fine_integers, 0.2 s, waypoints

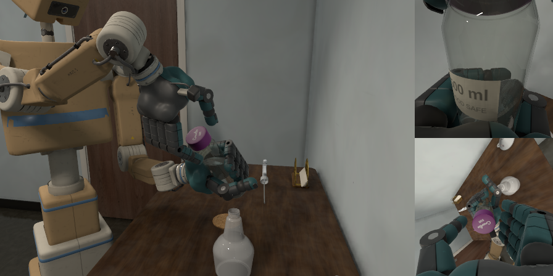R 622 208 379, -11 63 -77, 9 -76 -64, 78, tips 0 -54 180, 43 50 184, 14 50 184, -14 50 184, -43 50 184. L 664 339 288, 84 48 27, 54 -62 -57, 0, tips 0 54 181, 43 32 138, 14 32 138, -14 32 138, -43 32 138. Camera 1205 -149 547, -81 54 -25, 56 83 -1
62206,20806,37878,-24417,-1604,985,7822,0,-5356,18025,4273,5046,18373,1424,5046,18373,-1424,5046,18373,-4273,5046,18373,66375,33869,28767,-15003,865,-16643,0,0,5404,18150,4273,3238,13839,1424,3238,13838,-1424,3238,13838,-4273,3238,13839

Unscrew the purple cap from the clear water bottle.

62198,20664,37802,-24510,-1642,874,7191,0,-4956,18025,4273,4646,18373,1424,4646,18373,-1424,4646,18373,-4273,4646,18373,66377,33863,28796,-15096,875,-16595,0,0,5258,18159,4273,3387,13635,1424,3387,13635,-1424,3387,13635,-4273,3330,13746
